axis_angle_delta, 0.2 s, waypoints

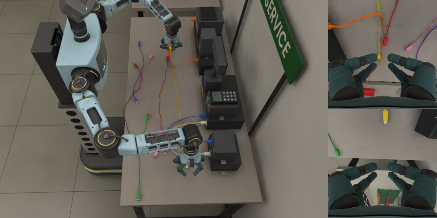R 504 -511 172, 2 -26 -97, 100 6 0, 17, tips 19 -17 109, 19 17 109, -19 21 131, -19 -21 131. L 456 264 121, -3 26 -97, -99 -10 0, 17, tips 19 17 109, 19 -16 109, -19 -21 131, -19 21 131. Base. Camera 381 -889 1270, 2 53 -85, 100 -3 1

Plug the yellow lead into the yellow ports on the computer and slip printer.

right position: 0.0 0.0 0.0; gripper: 1.8; thumb: 0.0 0.0 0.0; index: 0.0 0.0 0.0; middle: 0.0 0.0 0.0; ring: 0.0 0.0 0.0
left position: 0.0 0.0 0.0; gripper: 1.7; thumb: 0.0 0.0 0.0; index: 0.0 0.0 0.0; middle: 0.0 0.0 0.0; ring: 0.0 0.0 0.0
base: -1.6 4.7 -0.1
